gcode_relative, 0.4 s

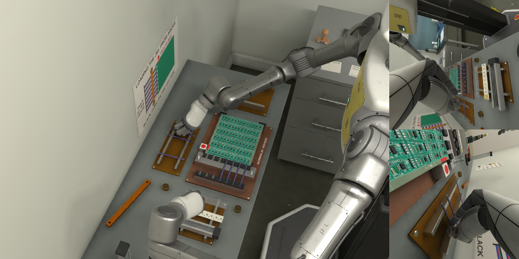R 689 -83 28, 65 2 -76, 3 100 5, 0, tips 17 41 134, 17 61 136, 7 47 79, -11 43 70. L 541 333 211, 43 -48 -76, 74 67 0, 2, tips 16 -37 134, 17 -65 135, 7 -47 80, -11 -43 71. Base. Camera 318 1043 1465, 17 -62 -77, -96 -28 1

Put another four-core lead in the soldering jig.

T1 G91 G1 X-4.0 Y3.3 Z33.0 A0.1 B0.3 C6.7 S0.0
T1 M100 (thumb) 0.3 0.9 -0.4
T1 M100 (index) 0.0 -1.5 -0.6
T1 M100 (middle) 0.2 0.8 -3.1
T1 M100 (ring) 0.1 0.0 -1.5
T2 G91 G1 X0.0 Y0.0 Z0.0 A0.0 B0.0 C0.0 S2.7
